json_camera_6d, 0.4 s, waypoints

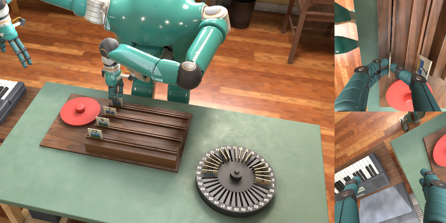R -591 -216 1403, -1 70 71, 80 43 -42, 126, tips 0 -75 146, 12 74 147, -12 74 147. L -202 -55 1431, 0 71 71, -24 68 -69, 1, tips 0 8 146, 12 -9 147, -12 -10 146. Base. Camera 1039, 0 -70 -71
{"right": {"position": [-0.591, -0.216, 1.403], "rotation": [0.597, -0.568, 0.567, 0.802, 0.428, -0.416], "gripper": 0.126, "thumb": [0.000, -0.075, 0.146], "index": [0.012, 0.074, 0.147], "middle": [-0.012, 0.074, 0.147]}, "left": {"position": [-0.202, -0.055, 1.431], "rotation": [0.972, 0.169, -0.165, -0.236, 0.684, -0.690], "gripper": 0.001, "thumb": [0.000, 0.008, 0.146], "index": [0.012, -0.009, 0.147], "middle": [-0.012, -0.010, 0.146]}, "base": [0.000, 0.000, 0.000]}

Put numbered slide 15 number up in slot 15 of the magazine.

{"right": {"position": [-0.591, -0.217, 1.403], "rotation": [0.586, -0.574, 0.572, 0.810, 0.416, -0.413], "gripper": 0.126, "thumb": [0.000, -0.075, 0.146], "index": [0.012, 0.074, 0.147], "middle": [-0.012, 0.074, 0.147]}, "left": {"position": [-0.186, -0.071, 1.398], "rotation": [0.972, 0.169, -0.165, -0.237, 0.684, -0.690], "gripper": 0.000, "thumb": [0.000, -0.012, 0.135], "index": [0.012, 0.007, 0.139], "middle": [-0.012, 0.004, 0.140]}, "base": [0.000, -0.001, -0.001]}
